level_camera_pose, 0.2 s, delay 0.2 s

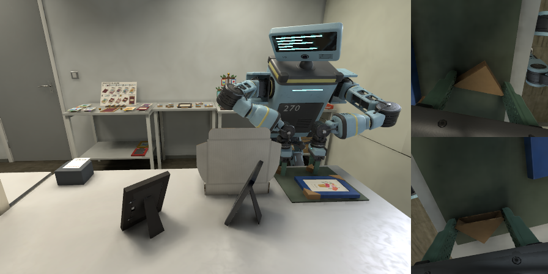R 377 511 992, 0 100 2, -4 2 -100, 68. L 547 513 1006, -1 100 1, 16 0 99, 68. Base. Camera 536, 0 32 95, 100 0 0
R594628498500600502496502400068 L637628501499600501516500599068 B500500500

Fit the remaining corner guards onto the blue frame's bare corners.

R594627498500600502496502400063 L637626501499600501516500599063
